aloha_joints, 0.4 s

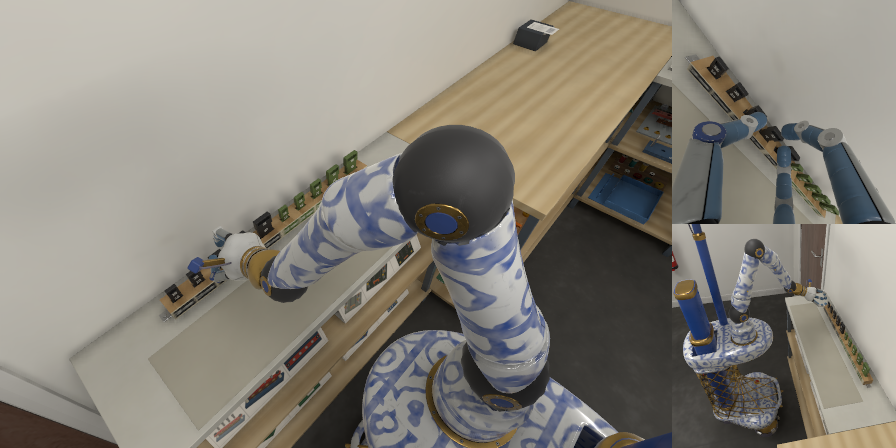R joints -25 18 -2 132 36 -35 42, 586 127 191, 88 0 -48, 23 -87 43, 29, tips 0 -31 146, 5 3 142, -27 15 147. Torso joints 508. Base. Camera 101 283 793, 45 -45 -77, -73 -69 -2
[-0.435, 0.315, -0.042, 2.308, 0.628, -0.607, 0.731, 0.20, 0.000, -0.031, 0.146, 0.005, 0.003, 0.142, -0.027, 0.015, 0.147, 0.508, 0.000, 0.000, 0.000]

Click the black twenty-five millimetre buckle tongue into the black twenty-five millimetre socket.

[-0.435, 0.316, -0.042, 2.307, 0.628, -0.607, 0.731, 0.63, 0.000, -0.054, 0.147, 0.047, 0.027, 0.147, -0.047, 0.027, 0.147, 0.508, 0.000, 0.000, 0.000]
